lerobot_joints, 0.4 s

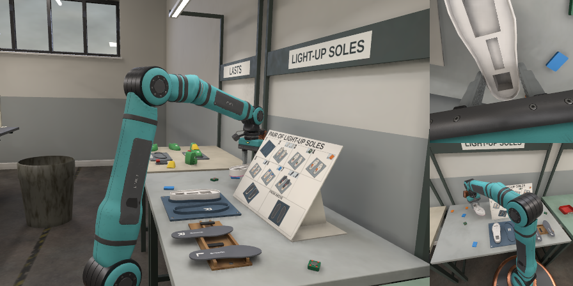R joints -7 8 97 0 74 2, 731 86 90, 1 0 -100, -9 100 0, 54. Camera -291 -914 398, 62 77 -15, 78 -63 2
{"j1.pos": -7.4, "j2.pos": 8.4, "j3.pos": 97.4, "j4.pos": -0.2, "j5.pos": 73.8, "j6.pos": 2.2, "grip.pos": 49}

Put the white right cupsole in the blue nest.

{"j1.pos": -9.2, "j2.pos": 0.1, "j3.pos": 106.9, "j4.pos": 0.2, "j5.pos": 72.8, "j6.pos": -24.1, "grip.pos": 41}
